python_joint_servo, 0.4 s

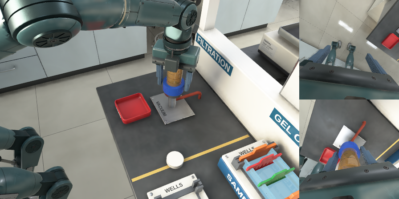R joints -55 144 23 69 -44 66 157, 551 -395 102, 1 0 -100, 47 -89 1, 67. L joints 112 9 -87 85 111 -98 78, 416 -30 238, 0 0 -100, 0 -100 0, 110. Torso joints 360. Camera 177 -715 554, 45 51 -73, 74 -67 -1
right.servo_j([-0.954, 2.506, 0.410, 1.198, -0.775, 1.150, 2.748])
right.gripper.move(0.067)
left.servo_j([1.947, 0.152, -1.519, 1.485, 1.935, -1.705, 1.368])
left.gripper.move(0.110)
torso.move(0.360)

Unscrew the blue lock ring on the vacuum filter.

right.servo_j([-0.952, 2.506, 0.410, 1.199, -0.775, 1.149, 2.750])
right.gripper.move(0.052)
left.servo_j([1.947, 0.153, -1.519, 1.487, 1.935, -1.705, 1.369])
